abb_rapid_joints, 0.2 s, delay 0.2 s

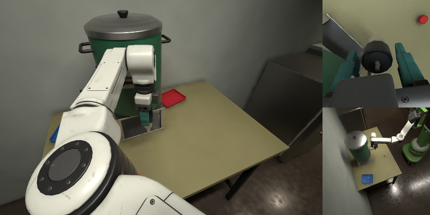R joints -42 81 80 64 -77 -95 97, 923 76 216, -1 0 -100, -88 47 0, 57. Torso joints 455. Base. Head -20 40. Camera 522 166 606, 72 -26 -64, -34 -94 0
MoveAbsJ [-42.1,80.6,80.0,64.2,-77.5,-95.0,97.0], vmax, fine, tool0;
g_MoveTo 57.3;
Set_torso [454.7];
Set_base [0.0,0.0,0.0];
Set_head [-20.0,40.1];

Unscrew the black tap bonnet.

MoveAbsJ [-42.2,80.7,80.1,64.7,-77.2,-95.0,96.7], vmax, fine, tool0;
g_MoveTo 30.3;
